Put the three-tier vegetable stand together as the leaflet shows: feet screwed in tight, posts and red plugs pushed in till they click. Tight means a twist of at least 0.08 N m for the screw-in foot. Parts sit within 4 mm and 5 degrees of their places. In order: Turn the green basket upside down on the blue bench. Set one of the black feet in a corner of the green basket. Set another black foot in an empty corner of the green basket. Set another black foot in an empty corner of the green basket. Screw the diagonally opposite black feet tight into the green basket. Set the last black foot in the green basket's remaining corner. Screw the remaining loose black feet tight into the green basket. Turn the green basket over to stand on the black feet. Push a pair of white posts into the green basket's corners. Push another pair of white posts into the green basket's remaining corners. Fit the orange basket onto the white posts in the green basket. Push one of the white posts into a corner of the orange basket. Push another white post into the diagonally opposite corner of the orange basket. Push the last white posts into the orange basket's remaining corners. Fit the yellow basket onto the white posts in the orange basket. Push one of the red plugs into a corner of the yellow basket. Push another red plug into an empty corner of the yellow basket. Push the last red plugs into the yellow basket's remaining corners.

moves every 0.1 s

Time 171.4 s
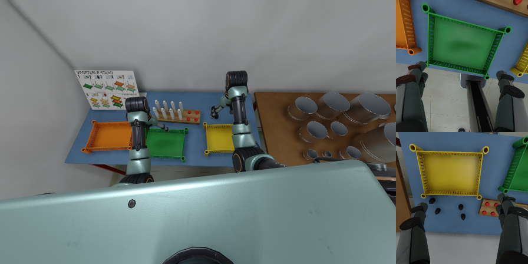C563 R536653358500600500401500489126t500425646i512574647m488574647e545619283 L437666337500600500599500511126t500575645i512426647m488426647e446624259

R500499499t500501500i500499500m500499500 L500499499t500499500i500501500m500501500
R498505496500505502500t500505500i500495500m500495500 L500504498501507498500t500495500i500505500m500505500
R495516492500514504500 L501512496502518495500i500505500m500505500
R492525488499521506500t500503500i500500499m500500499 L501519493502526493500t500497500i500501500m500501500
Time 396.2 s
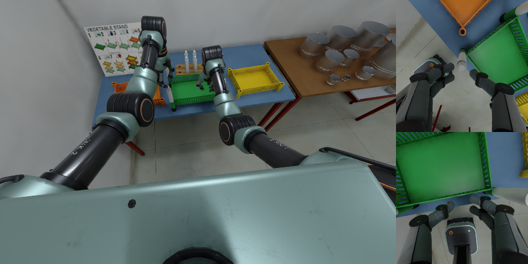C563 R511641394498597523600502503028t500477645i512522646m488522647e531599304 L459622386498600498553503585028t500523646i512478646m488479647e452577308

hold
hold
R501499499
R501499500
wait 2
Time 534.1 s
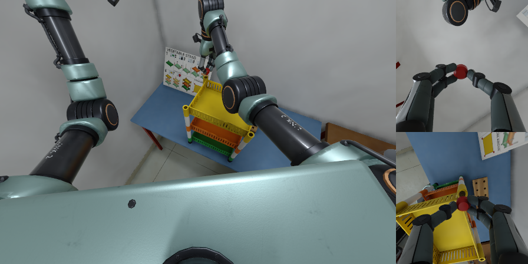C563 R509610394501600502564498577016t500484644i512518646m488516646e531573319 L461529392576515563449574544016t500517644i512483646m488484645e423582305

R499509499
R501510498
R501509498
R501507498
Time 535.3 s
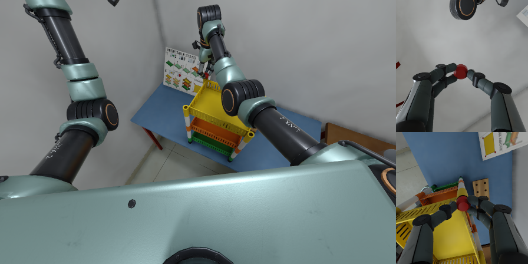C563 R509617395501600502564497577016t500484644i512518646m488516646e531575318 L461529393576515563449574544016t500517644i512483646m488484645e423582306

R501507498
R501513498
R501516498
R501517498
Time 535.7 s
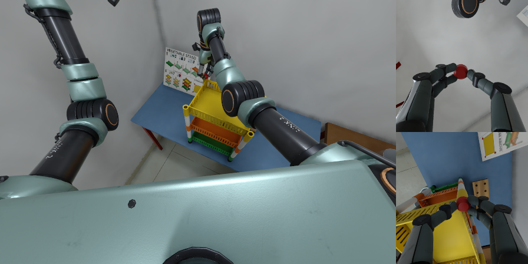C563 R508619396501600503564497577016t500484644i512518645m488516646e531576319 L461529393576515563449573544016t500517644i512483646m488484645e423582307

R502514498t500529484i500477490m500477490
R502513498
R502506498
R502498498
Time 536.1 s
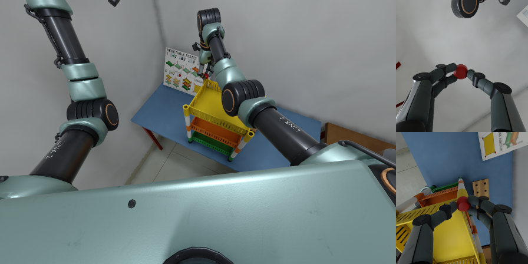C563 R509619395501600503564497577016t500484644i512518645m488516646e531576319 L461529393576515563449574544016t500517644i512483646m488484645e423582307

R502495498
R501493498
R501493497
R501493497
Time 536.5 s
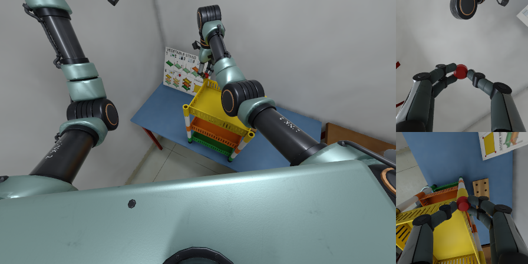C563 R509617394501600502564498577016t500484644i512518646m488517646e531576318 L461529392576515563449574544016t500517644i512483646m488484645e423581305

hold
hold
hold
hold
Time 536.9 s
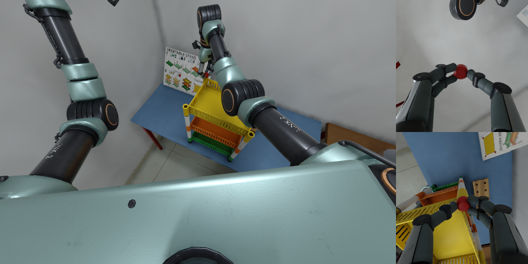C563 R509617394501600502564498577016t500484644i512518646m488517646e531575318 L461529393576515563449574544016t500517644i512483646m488484645e423582305

hold
R501500497
R501502498
R501504498
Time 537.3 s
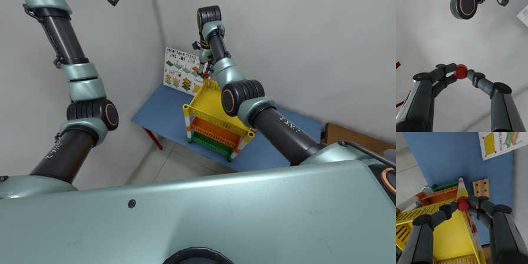C563 R509618394501600502564498577016t500484644i512518646m488517646e531576318 L461529392576515563449574544016t500517644i512483646m488484645e423582305

R501503498t500522489i500482493m500482492
Rt500508497i500494498m500494498
Rt500499500i500501500m500501500
Rt500498500i500502500m500502500
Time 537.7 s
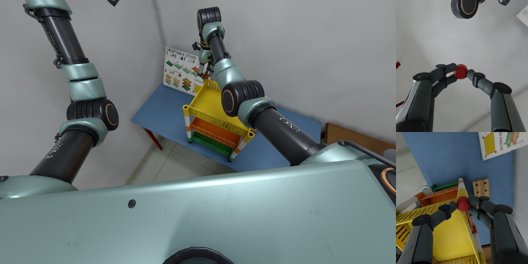C563 R509619394501600502564497577020t500482644i512520646m488518646e531576318 L461529392576515563449574544016t500517644i512483646m488484645e423582305

Rt500497500i500503500m500503500
Rt500496500i500503500m500504500
Rt500491500i500508500m500509500
Rt500492501i500506500
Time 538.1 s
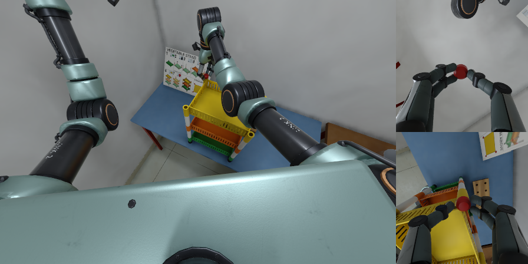C563 R509619394501600502564498577032t500476644i512525646m488524646e531576318 L461529392576515563449574544016t500517644i512483646m488484645e423582305

Rt500494501
R501497498
R501490498
R501482498t500499500
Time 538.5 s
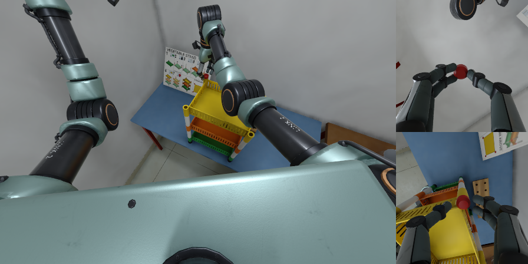C563 R509617394501600502564498577039t500472645i512528646m488528646e531575318 L461529392576515563449574544016t500517644i512483646m488484645e423582305

R501475498
R501473497
R501477497
R501483498
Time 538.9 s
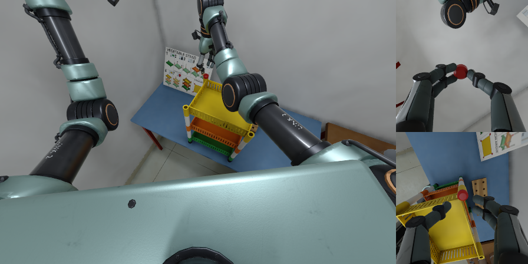C563 R509606394501600502564498577040t500471645i512528646m488528646e531571319 L461529392576515563449574544016t500517644i512483646m488484645e423582305

R501490498
hold
hold
hold
B500498503
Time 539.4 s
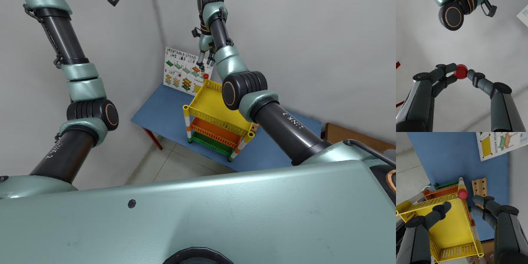C563 R509605394501600502564498577040t500471645i512528646m488528646e530570320 L461529392576515563449574544016t500517644i512483646m488484645e423582305

B500493512
B499485524
R502499498 B499477537
B500470548
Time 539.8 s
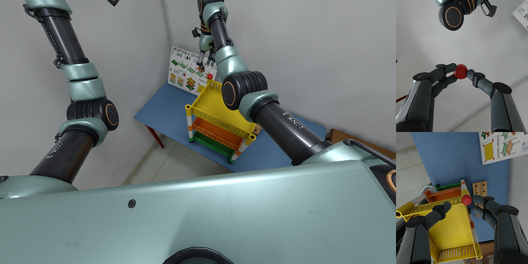C563 R509605394502600502564498577040t500471645i512528646m488528646e532570320 L461529392576515563449574544016t500517644i512483646m488484645e425582305

B500465556
B500460565
B500457571
B501455573
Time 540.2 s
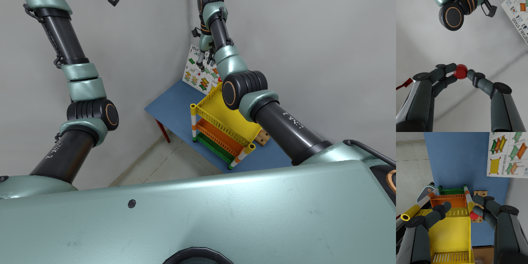C563 R509605395501600502564498577040t500471645i512528646m488528646e530570320 L461529393576515563449574544016t500517644i512483646m488484645e423582306

B501453576
B501454576
B501456573
B500460566
